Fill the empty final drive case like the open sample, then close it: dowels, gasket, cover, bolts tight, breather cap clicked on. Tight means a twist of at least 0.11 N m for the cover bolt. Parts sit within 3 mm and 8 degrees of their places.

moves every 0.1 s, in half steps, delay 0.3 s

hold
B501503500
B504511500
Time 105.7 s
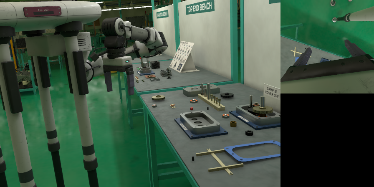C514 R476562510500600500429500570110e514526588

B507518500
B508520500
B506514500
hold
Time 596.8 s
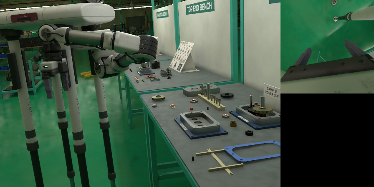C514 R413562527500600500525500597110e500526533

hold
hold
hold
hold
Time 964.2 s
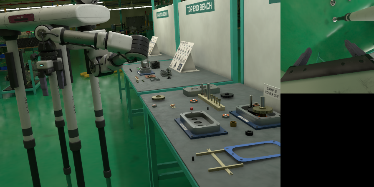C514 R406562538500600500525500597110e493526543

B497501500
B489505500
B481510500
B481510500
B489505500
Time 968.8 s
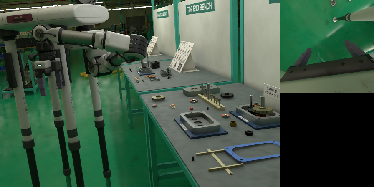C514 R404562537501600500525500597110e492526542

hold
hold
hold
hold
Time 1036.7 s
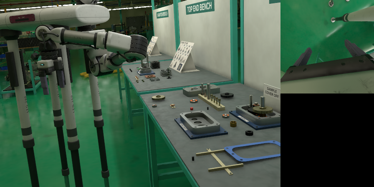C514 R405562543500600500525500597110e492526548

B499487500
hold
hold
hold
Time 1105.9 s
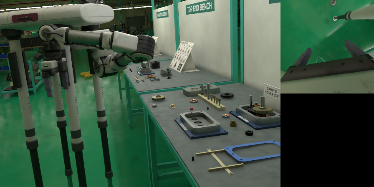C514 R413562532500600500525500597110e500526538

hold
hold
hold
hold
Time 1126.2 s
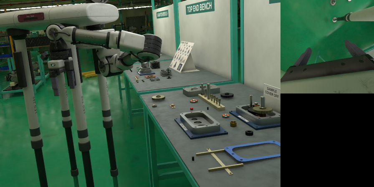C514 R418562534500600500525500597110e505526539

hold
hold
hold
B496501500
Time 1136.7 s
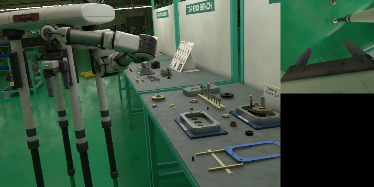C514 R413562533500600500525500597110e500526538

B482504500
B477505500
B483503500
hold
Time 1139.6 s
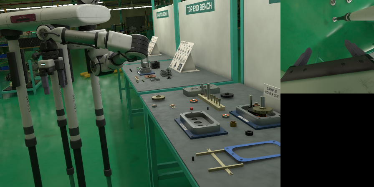C514 R407562542501600500525500597110e494526548

hold
hold
hold
hold
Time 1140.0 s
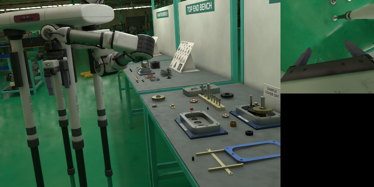C514 R411562539500600500525500597110e498526544

hold
hold
hold
B504498500
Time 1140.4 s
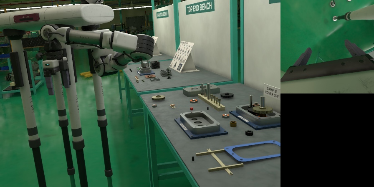C514 R411562539500600500525500597110e498526545

B513494500
B521489500
B522489500
B513493500
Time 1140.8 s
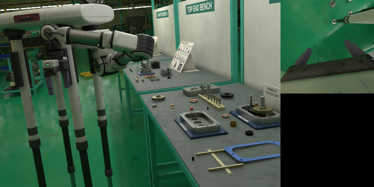C514 R412562539501600500525500597110e499526544

hold
hold
hold
hold
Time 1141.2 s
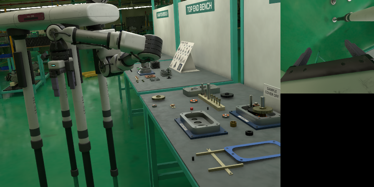C514 R419562532500600500525500597110e505526538

hold
hold
hold
B493503500
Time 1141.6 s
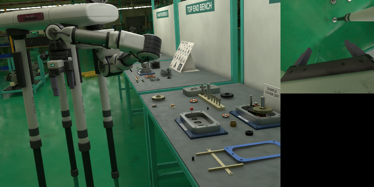C514 R418562533500600500525500597110e505526539

B483506500
B477509500
B481507500
hold
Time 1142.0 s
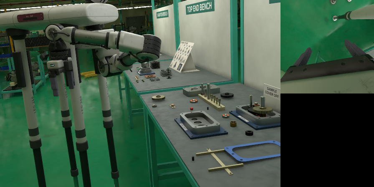C514 R417562534500600500525500597110e504526539

hold
hold
hold
hold
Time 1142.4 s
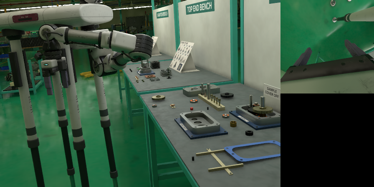C514 R411562538500600500525500597110e498526544

hold
hold
B503499500
B512495500
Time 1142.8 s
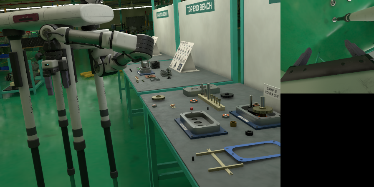C514 R411562538500600500525500597110e498526543

B521491500
B522490500
B513494500
hold
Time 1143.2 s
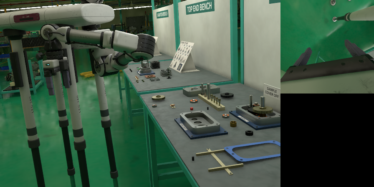C514 R415562535500600500525500597110e502526540

hold
hold
hold
hold
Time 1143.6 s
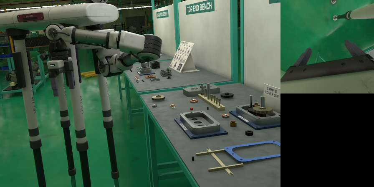C514 R418562533500600500525500597110e505526538

hold
hold
hold
B497501500
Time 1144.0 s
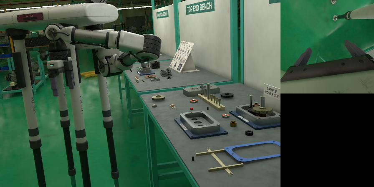C514 R418562533500600500525500597110e505526538

B488506500
B480510500
B478511500
B486506500
hold
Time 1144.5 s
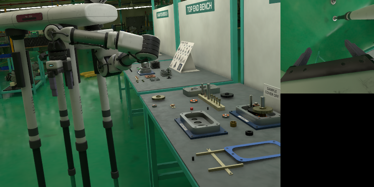C514 R415562535500600500525500597110e503526539

hold
hold
hold
hold
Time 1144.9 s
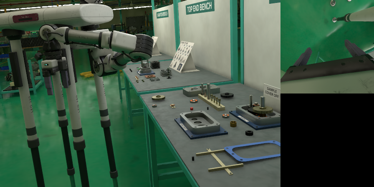C514 R411562538500600500525500597110e498526544

hold
hold
hold
B500498500
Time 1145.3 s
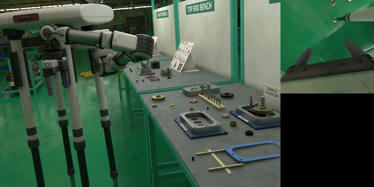C514 R411562538500600500525500597110e498526544

B498492500
B496484500
B494479500
B495482500
hold
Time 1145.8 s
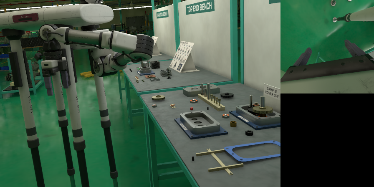C514 R410562537500600500525500597110e498526542

hold
hold
hold
B502508500
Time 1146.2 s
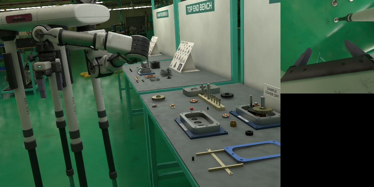C514 R407562531500600500525500597110e494526536

B505517500
B506522500
B505518500
B502509500
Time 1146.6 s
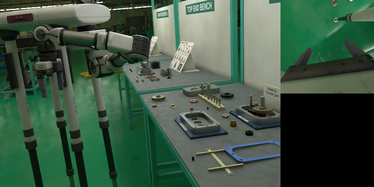C514 R408562533501600500525499597110e495526538

hold
hold
hold
hold
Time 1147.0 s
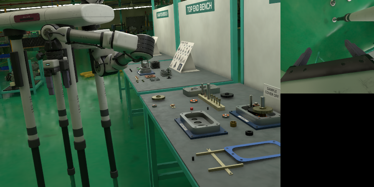C514 R411562539500600500525500597110e499526544

hold
B501500500
B507497500
B517493500
B522491500
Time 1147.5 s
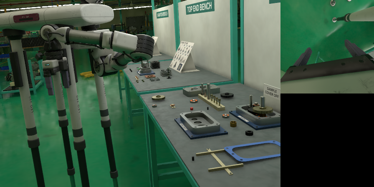C514 R411562539500600500525500597110e498526544

B516493500
hold
hold
hold
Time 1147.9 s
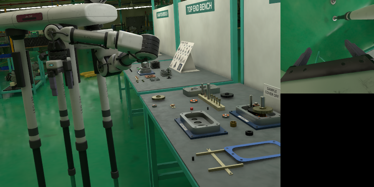C514 R418562533500600500525500597110e505526539

hold
hold
hold
hold
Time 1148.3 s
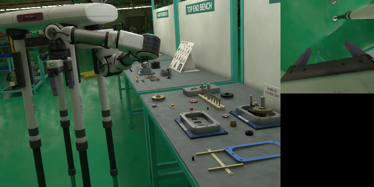C514 R417562534500600500525500597110e504526539

hold
B498500500
B489499500
B477498500
B470497500
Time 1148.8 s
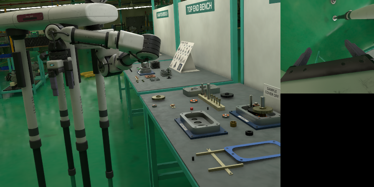C514 R417562534500600500525500597110e504526539

B474498500
B487499500
hold
hold
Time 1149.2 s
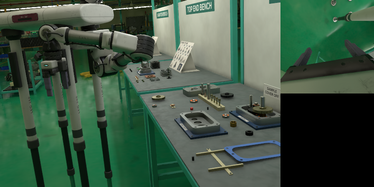C514 R407562535500600500525500597110e494526541

hold
hold
hold
hold
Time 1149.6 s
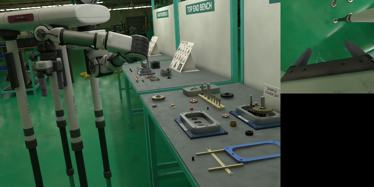C514 R406562536500600500525500597110e493526541

B501500500
B509498500
B519495500
B523494500
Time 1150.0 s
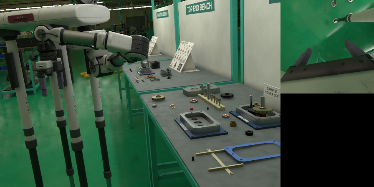C514 R406562536500600500525500597110e493526541

B516496500
hold
hold
hold
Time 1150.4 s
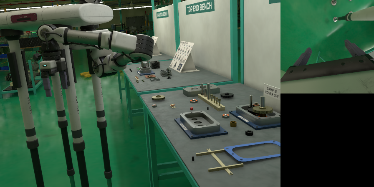C514 R412562532500600500525500597110e499526538

hold
hold
hold
hold
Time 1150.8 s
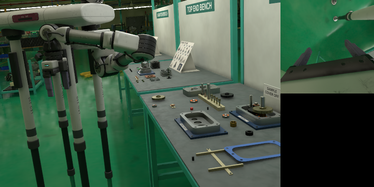C514 R413562532500600500525500597110e500526537

B495502500
B485507500
B477511500
B478510500
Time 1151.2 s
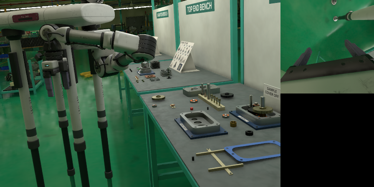C514 R413562532500600500525500597110e500526537

hold
hold
hold
hold
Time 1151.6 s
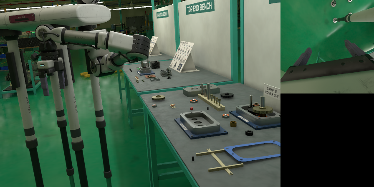C514 R405562538501600500525500597110e493526543

hold
hold
hold
hold
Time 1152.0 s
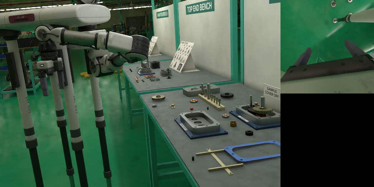C514 R406562538500600500525500597110e493526543

hold
B504498500
B513494500
B520492500
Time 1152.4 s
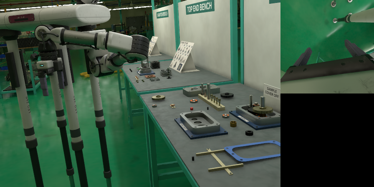C514 R406562538500600500525500597110e493526543

B519492500
hold
hold
hold
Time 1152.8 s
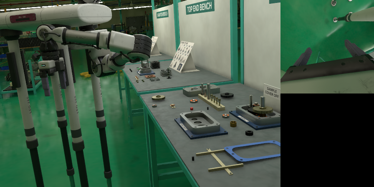C514 R411562533500600500525500597110e499526538

hold
hold
hold
hold
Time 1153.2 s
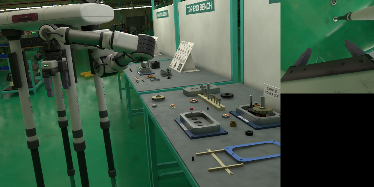C514 R412562533500600500525500597110e499526538

B502499500
B510495500
B520490500
B524489500
